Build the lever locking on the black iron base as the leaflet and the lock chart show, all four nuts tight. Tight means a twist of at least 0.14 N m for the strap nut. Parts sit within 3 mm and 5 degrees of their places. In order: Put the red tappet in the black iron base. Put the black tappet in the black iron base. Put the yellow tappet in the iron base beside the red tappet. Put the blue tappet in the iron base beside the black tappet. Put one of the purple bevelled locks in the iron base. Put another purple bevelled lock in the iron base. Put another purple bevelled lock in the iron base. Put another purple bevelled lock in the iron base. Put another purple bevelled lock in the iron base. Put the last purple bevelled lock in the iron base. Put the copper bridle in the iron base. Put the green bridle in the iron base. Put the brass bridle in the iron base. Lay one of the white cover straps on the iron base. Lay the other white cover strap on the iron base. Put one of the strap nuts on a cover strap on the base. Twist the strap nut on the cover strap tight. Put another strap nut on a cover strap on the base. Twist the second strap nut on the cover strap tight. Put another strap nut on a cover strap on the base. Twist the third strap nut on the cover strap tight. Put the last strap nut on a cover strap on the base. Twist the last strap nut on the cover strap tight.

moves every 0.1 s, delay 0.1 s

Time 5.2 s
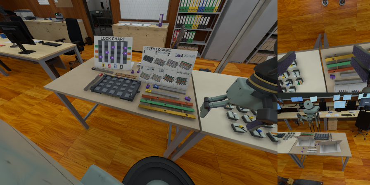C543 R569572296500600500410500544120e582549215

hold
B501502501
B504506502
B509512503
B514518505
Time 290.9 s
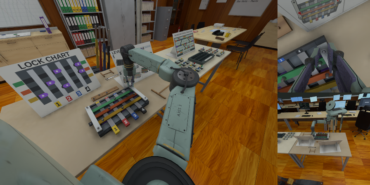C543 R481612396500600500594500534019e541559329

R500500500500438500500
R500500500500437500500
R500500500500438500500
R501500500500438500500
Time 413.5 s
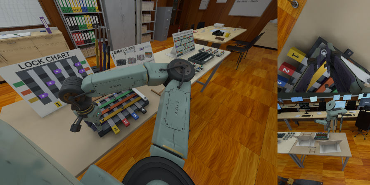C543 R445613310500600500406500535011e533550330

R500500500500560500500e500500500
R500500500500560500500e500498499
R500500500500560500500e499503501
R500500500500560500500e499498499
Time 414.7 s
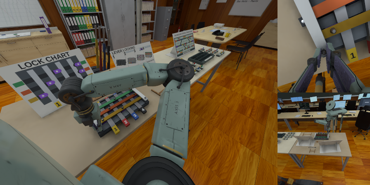C543 R444613310500600500598500521011e533551330

R501500500499529500500
R501500500499522500500
R500500500500517500500
R500500500500509499500
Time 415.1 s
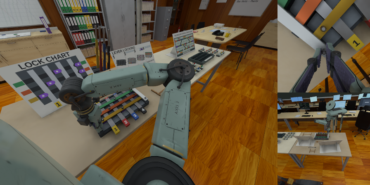C543 R444613310500600500599500483011e533550330

hold
hold
R501500500500501500510
R501499500
hold
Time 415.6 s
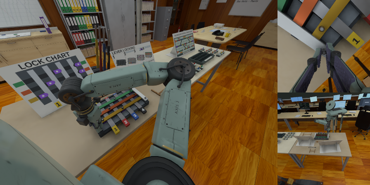C543 R444613310500600500598500478012e533549330

hold
hold
hold
R500494500
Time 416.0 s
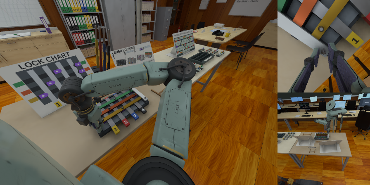C543 R445613310500600500598500478021e533549329

R500483500e501496498
R509472501500500500539e511494493
R525464504e527494486
R542468508e543500480
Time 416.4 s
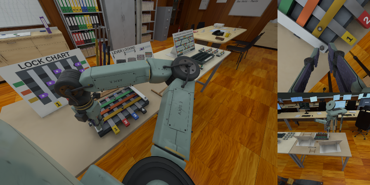C543 R447604311500600500597500478023e535547328

R555481510e555512475
R562492511
R564496511
R565496511e557510450
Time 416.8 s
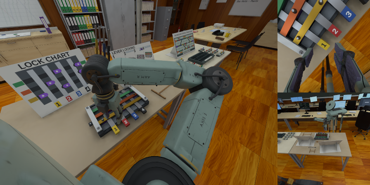C543 R470596315499600500597501478055e556551317

R566496512e553502440
R566495511e547496433
R565495511e538496432
R564495511e528494434
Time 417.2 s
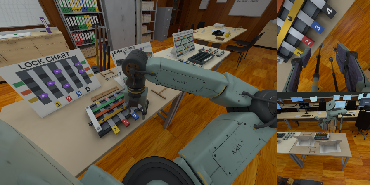C543 R497594320499600500597501478060e579554294

R564496511e521498440
R554496509e512493450
R541497507e506493464
R524498505e502496482
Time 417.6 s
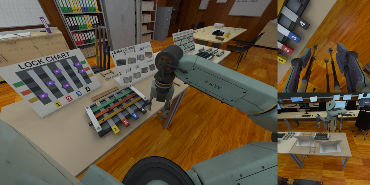C543 R521592324499600500597501478060e588553269

R510500503
R503501501
hold
hold
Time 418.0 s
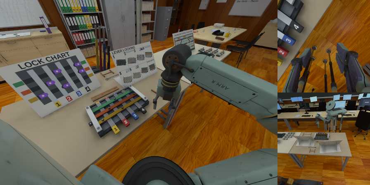C543 R526592325500600500598500478060e589552264

hold
hold
hold
hold
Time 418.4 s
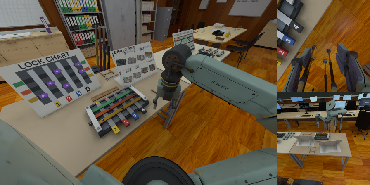C543 R526592325500600500598500478060e589552264

hold
hold
hold
hold
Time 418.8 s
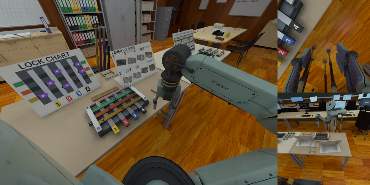C543 R526592325500600500598500478060e589552264

done
